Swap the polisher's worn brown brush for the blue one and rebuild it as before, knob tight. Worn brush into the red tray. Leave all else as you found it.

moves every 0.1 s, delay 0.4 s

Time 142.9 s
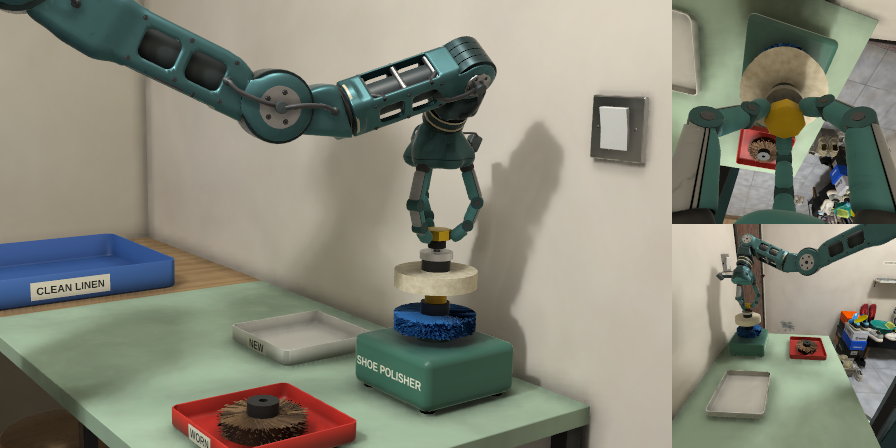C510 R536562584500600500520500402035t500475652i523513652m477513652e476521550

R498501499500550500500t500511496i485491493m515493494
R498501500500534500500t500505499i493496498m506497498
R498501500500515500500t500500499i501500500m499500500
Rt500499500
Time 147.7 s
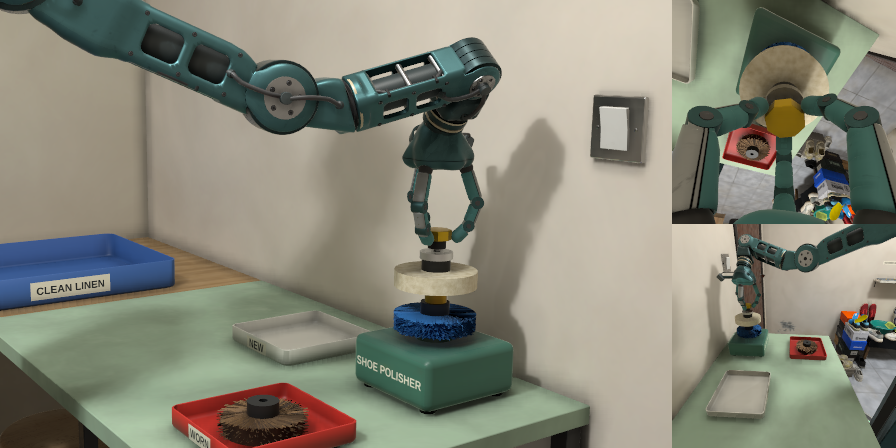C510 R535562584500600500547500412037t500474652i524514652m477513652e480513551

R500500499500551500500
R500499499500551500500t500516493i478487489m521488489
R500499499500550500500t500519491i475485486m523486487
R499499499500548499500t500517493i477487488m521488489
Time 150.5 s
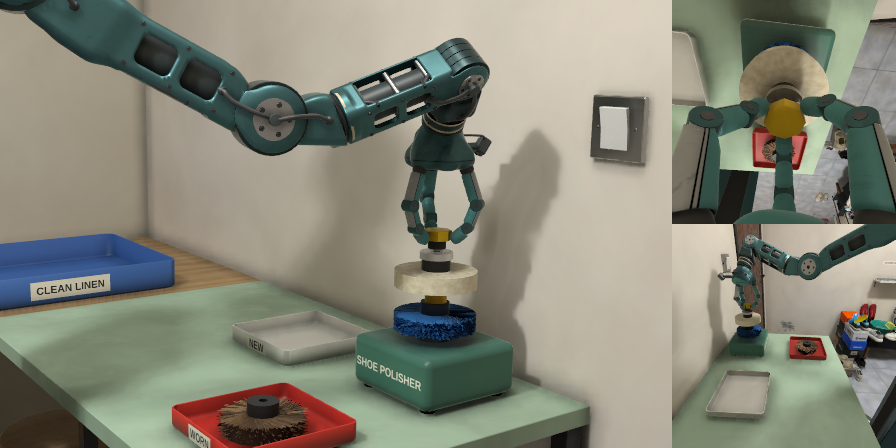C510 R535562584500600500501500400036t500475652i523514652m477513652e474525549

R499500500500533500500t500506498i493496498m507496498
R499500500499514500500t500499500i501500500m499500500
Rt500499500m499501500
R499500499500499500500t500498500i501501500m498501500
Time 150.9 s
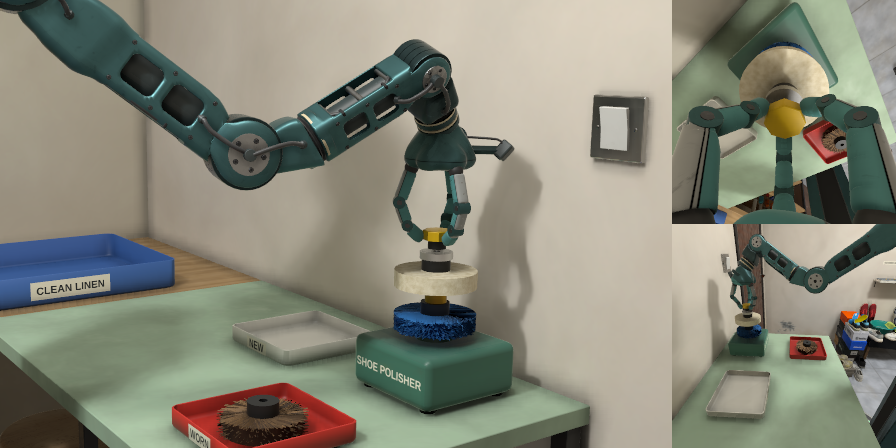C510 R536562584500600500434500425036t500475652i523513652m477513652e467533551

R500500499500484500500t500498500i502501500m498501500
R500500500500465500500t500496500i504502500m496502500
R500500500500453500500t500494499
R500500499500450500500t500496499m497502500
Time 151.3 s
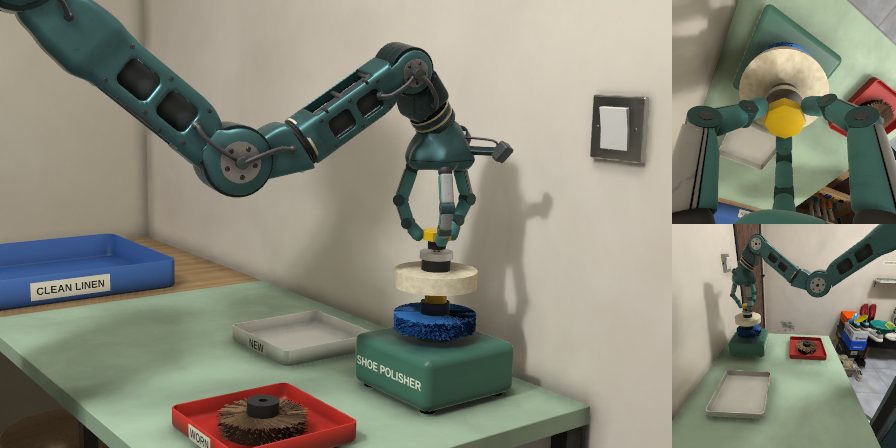C510 R535562584500600500420500440039t500472653i525514652m476514652e466533552

R501499500500449501500t500498500
R501499500500449501500
R501499501501450500500
R500500500501453500500t500501500i499500500m501500500
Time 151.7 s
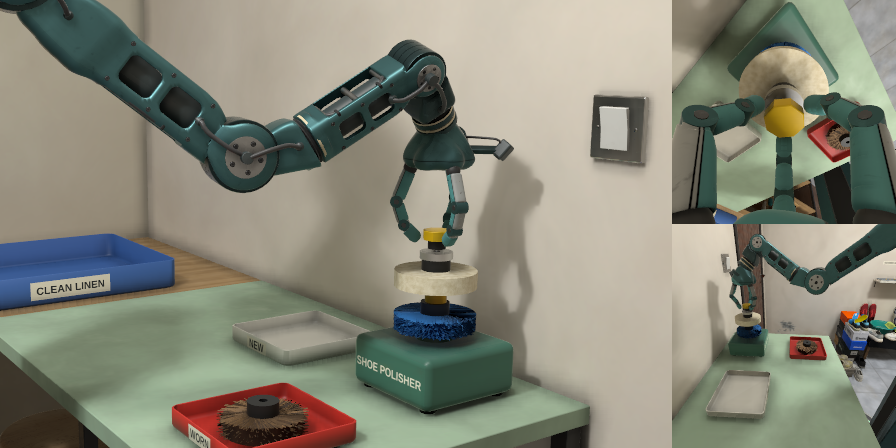C510 R535562584500600499459500409048t500467652i528516652m472516652e471529549

R500500500501469500500t500505500i497498500m504498500
R500500500500487500500
Rt500505500i497498500
Rt500505500i497498500m504498500
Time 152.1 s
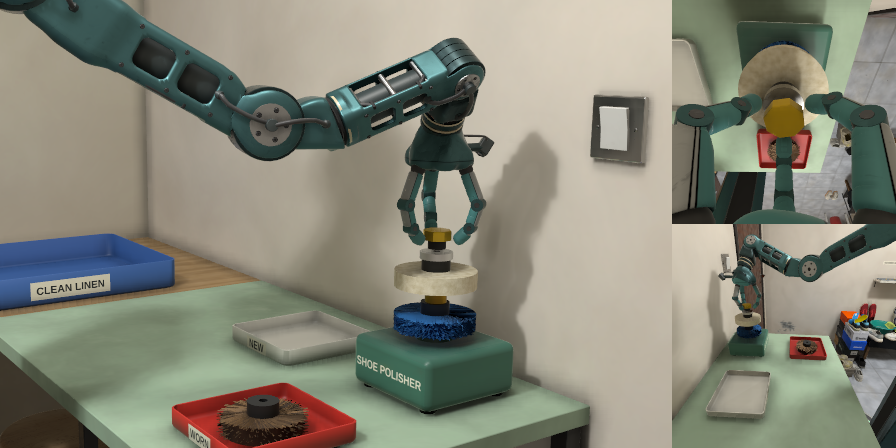C510 R535562584500600500530500404050t500466652i529517652m471517652e479516550

Ri497498500
Rt500502499i497498499m503498499
R500500500500502500500t500511495i485492494m514492494
R500500500500516500500t500519492i477487488m522487488
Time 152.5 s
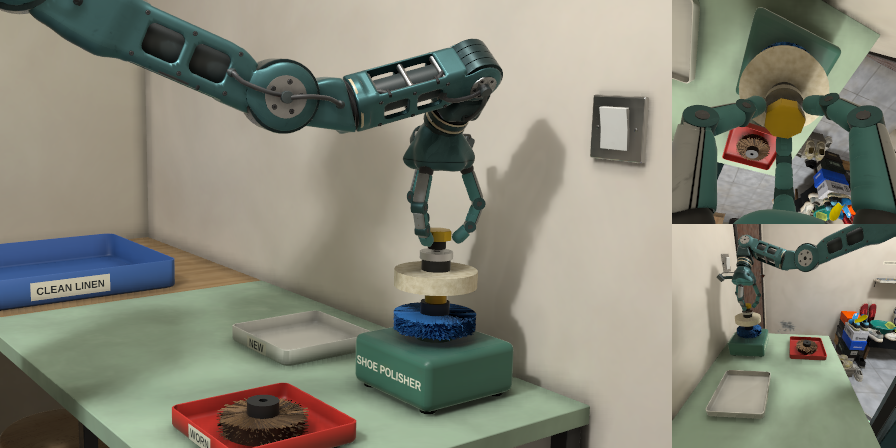C510 R535562584500600500548500412041t500472652i526515652m475515652e481513551

R500499500500533500500t500518492
R500499499500545500500t500513495i483490492m517490492
R500499499500549500500i484491493m516491493
R499499499500551499500t500512495
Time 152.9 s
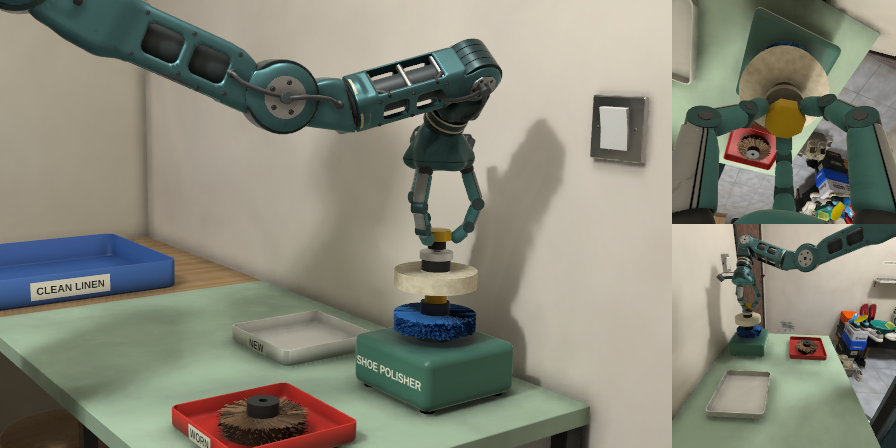C510 R535562584500600500540500408036t500475652i523513652m477513652e480515550

R499499499500551499500t500514494i482490491m518490491
R499499500500550500500t500516493i480488490m520489490
R499499500500548500500t500514494i482489491m518490491
R499499500500533500500t500506498i492496497m508496497
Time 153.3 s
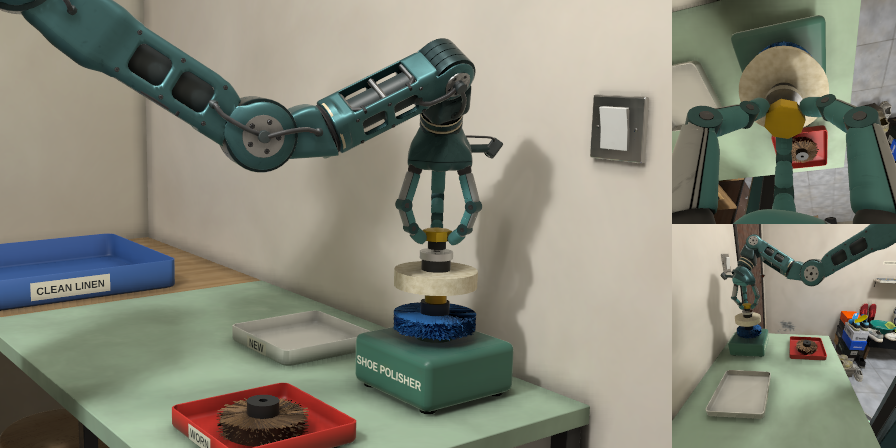C510 R536562584500600500474500404036t500474652i523513652m477513652e472528549

Rt500499500i501500500m499500500
R499499500500503500500t500499500i501501500
R499500500500500500500t500498500i501501500m499501500
R499500500499484500500t500498500i502501500m498501500
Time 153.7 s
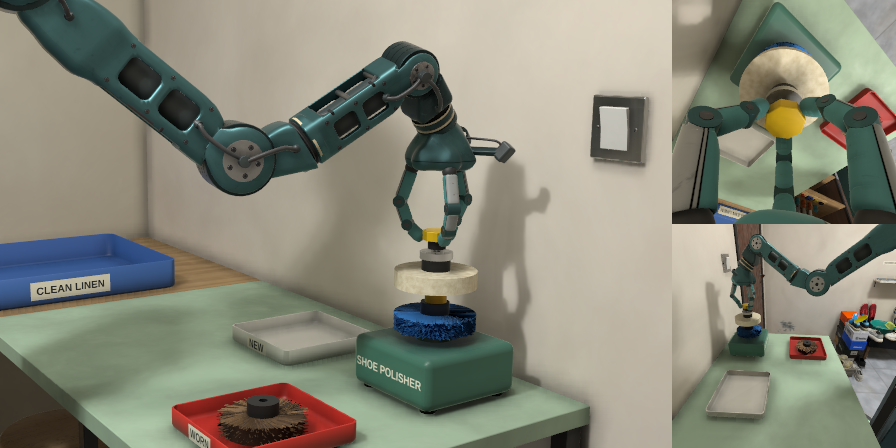C510 R536562584500600500422500438036t500474652i523513652m477513652e466533552

R499500499499465500500t500496500i504502500m496502500
R500500499500453500500t500495500i504502500
R501500499501449500500m497502500
R501500500501449500500
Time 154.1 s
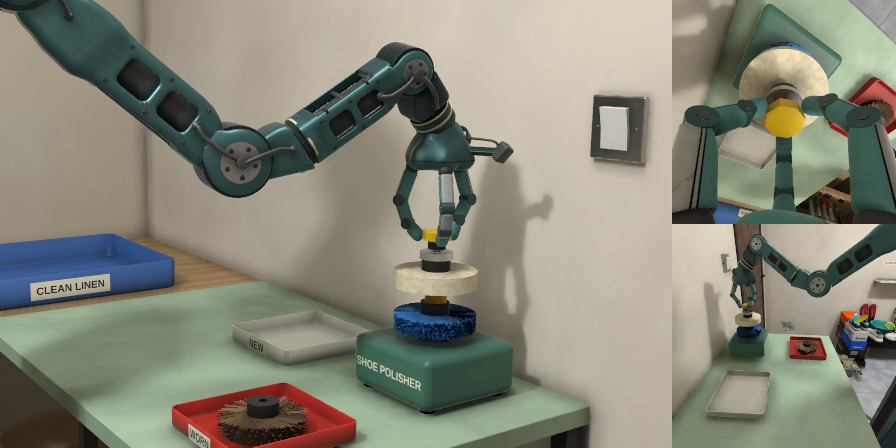C510 R535562584500600500425500434041t500471652i525515652m475514652e466533552

R501500500500449500500
R500500501500450500500
R500499500500453500500t500501500i499500500m501500500
R500499500500469501500t500505500i496498500m503498500
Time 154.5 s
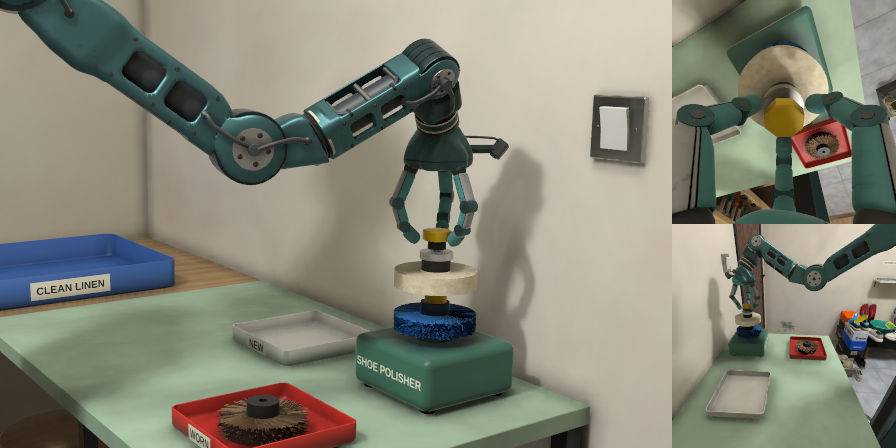C510 R535562584500600500485500401050t500466652i529517652m472516652e473527549

R501499500500487500500
Rt500505500m503498500
R500500500500501500500t500505500i496498500m503498500
R500500500500515500500m503498500
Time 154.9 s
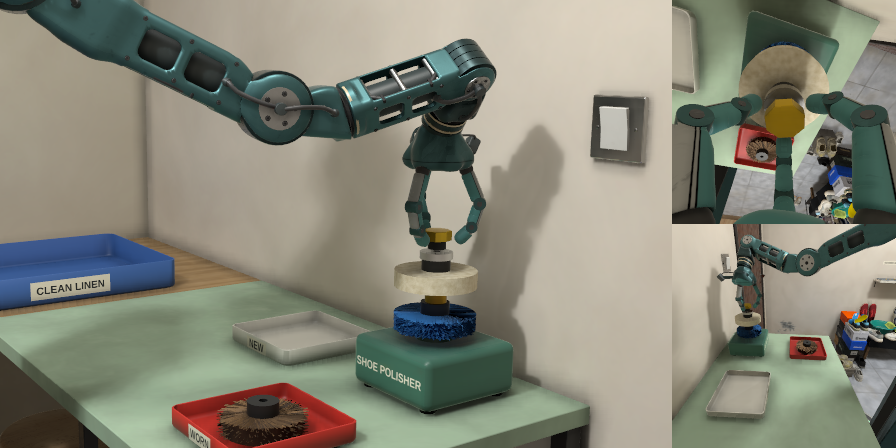C510 R535562584500600500545500411048t500468652i528516652m472516652e480514551

R500500500500533500500t500502499i498499499
R500501499500546500500t500512495i485491493m515491493
R500500499500550500500t500521490i475485486m525485486
R499500500500551500500t500520491i476486487
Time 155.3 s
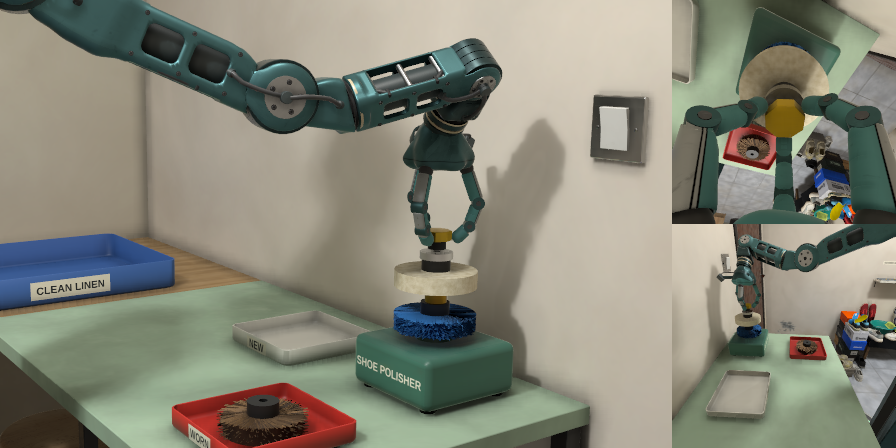C510 R535562584500600500541500409039t500473653i525514652m475514652e480515550

R499500500500551500500t500521490i475486486m525485486
R499499500500551500500m524486486
R499499500500549500500t500517492i479488489m521488489
R499499500500533499500t500507497i491495496m509495496
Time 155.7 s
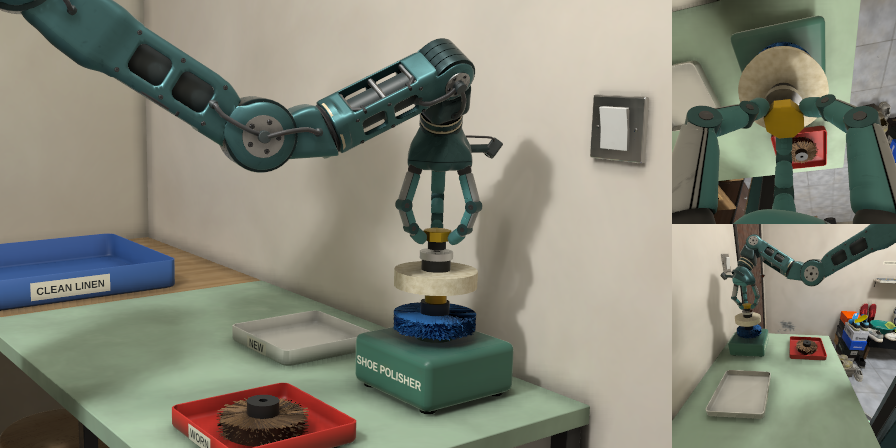C510 R536562584500600500474499403035t500475652i523513651m477513651e472528549

R499499500500514499500t500499500i501500500m500500501
Rt500499500m499501500
Rt500499500i501501500m499501500
R499500500499484500500t500499500i501501500m498501500
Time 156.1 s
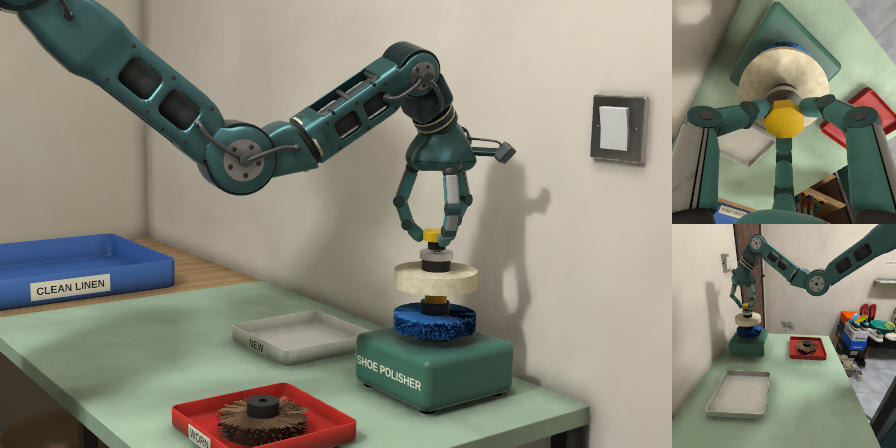C510 R536562584500600500421500438036t500474652i523513651m477513651e466533552

R499500500499465500500t500496500i503502500m497502500
R500500499500452501500
R501500499501449501500
R501500500501449500500t500498500m498501500
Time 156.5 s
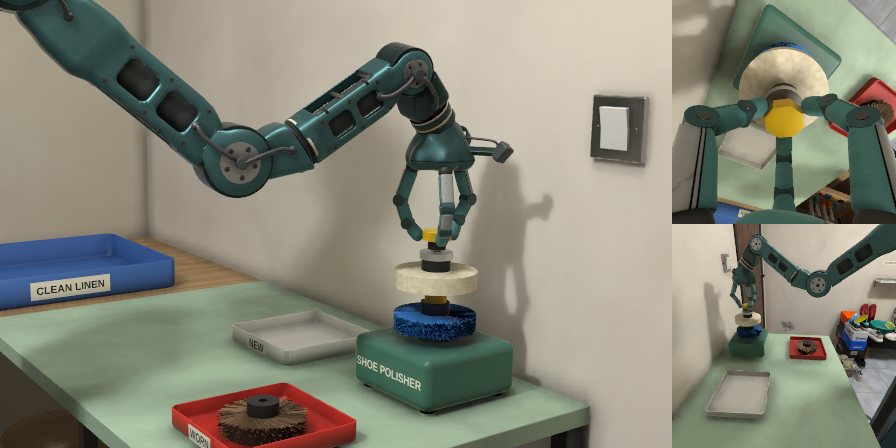C510 R535562584500600500425500434041t500472652i525514652m475514652e466533552

R501500500500450500500i501501500
R500500500500451500500t500498500
R500499500501453500500t500501501i500500501m501500501
R500499500501468500500t500504501i497498501m504498501
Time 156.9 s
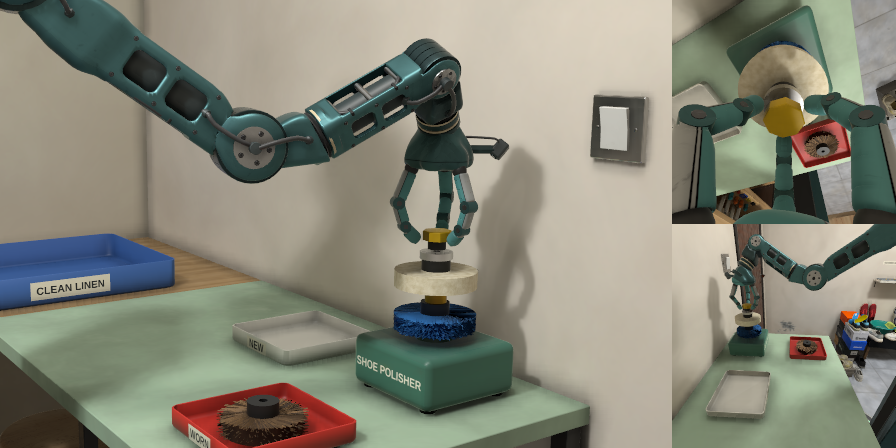C510 R535562584500600500485500401047t500468652i527516652m473516652e473526549

Rm504498500
Rt500506500i496497500m505497500
Rt500503499i498499499m503498499
Rt500510496i488493495m512493495
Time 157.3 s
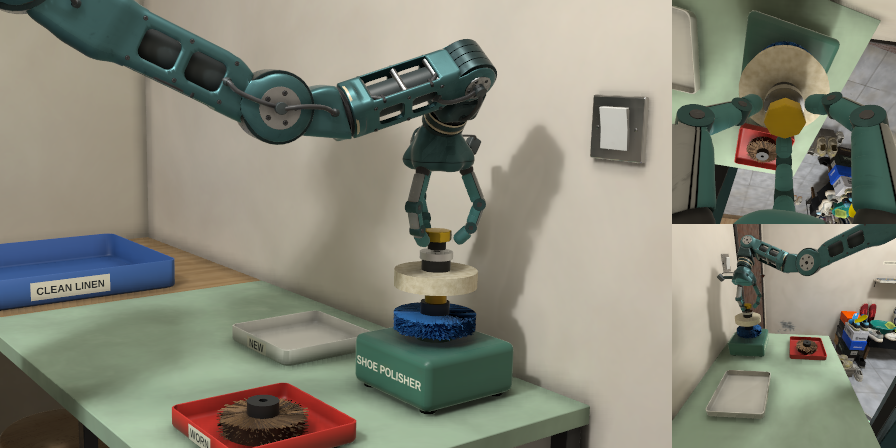C510 R535562584500600500546500411047t500468653i528516652m473516653e480514550

Rt500514494i482490492m518490492
R500500500500501500500t500516493i480488490m520489490
R500500500500515500500t500516493i479488489m521488489
R500500500500533500500
R500499500500546500500
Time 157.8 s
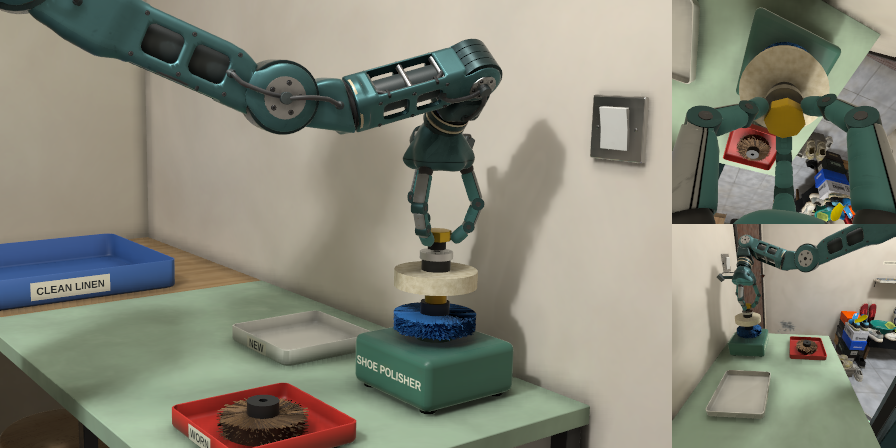C510 R535562584500600500547500412036t500474652i524514652m478513652e481513551

R500499500500550500500t500517493i478487489m522488489
R500500500500551500500m522487488
R500500500500550500500
R500499499500550500500
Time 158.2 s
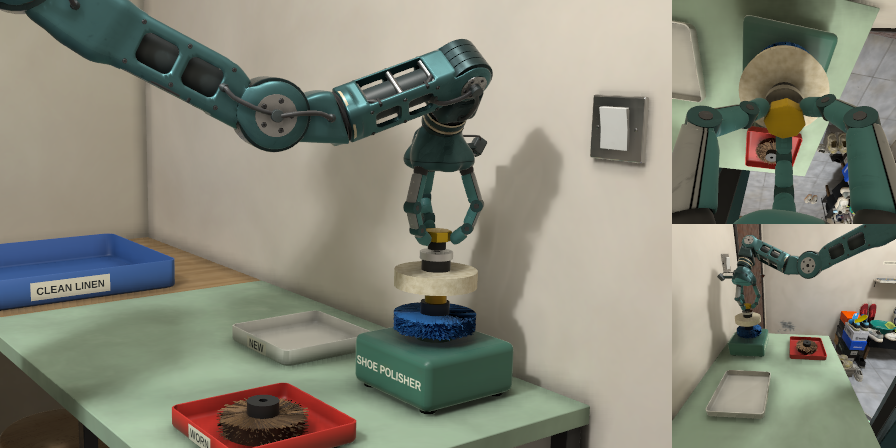C510 R535562584500600500510500400035t500475652i523513652m478513652e476522549

R500499499500548500500t500515494i481489491m519489490
R500499500500533499500t500506498i492495497m508495497
R499499500499514499500t500499500i501500500m500500501
R499500499499503500500t500499500m499500500
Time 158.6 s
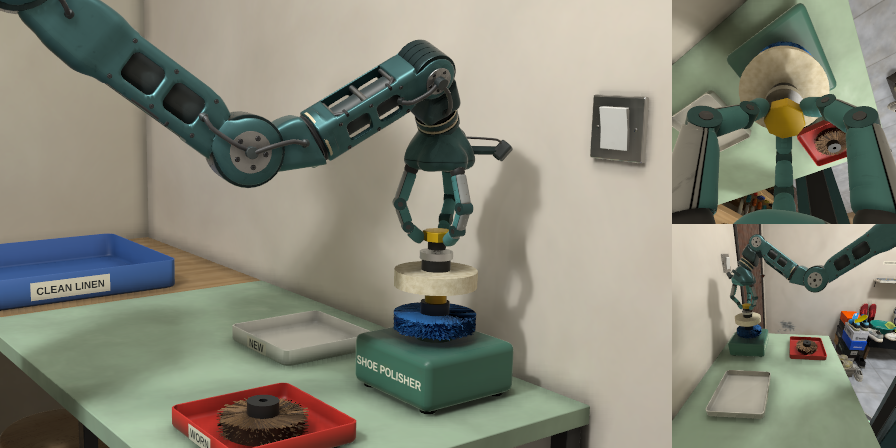C510 R535562584500600500441500419035t500475652i523513652m478513652e468532550

R500500499500499501500t500499500i501501500m499501500
R500500499500484501500t500499499i501501499m498501499
R500500500500465500500t500496500i504502500m496502500
R500500500500453500500t500494500m495503500
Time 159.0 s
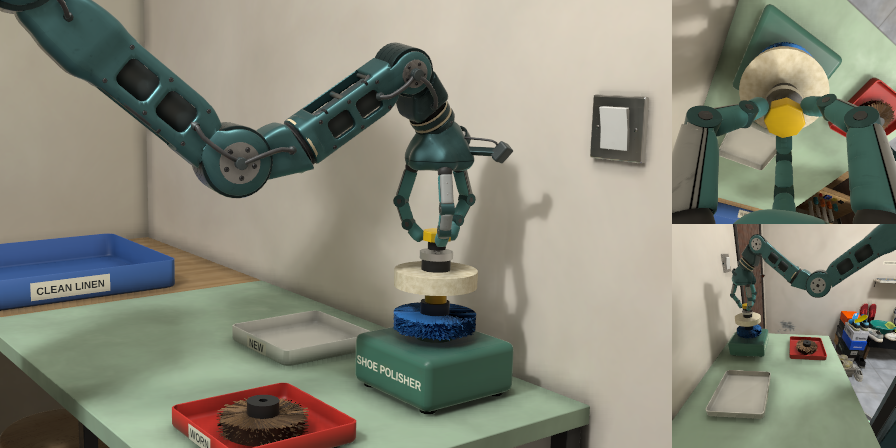C510 R535562584500600500420500440039t500472652i525514652m477513653e466534552

R500500499500449500500
R500500500501449500500
R500500500501449500500
R501500500500451500500
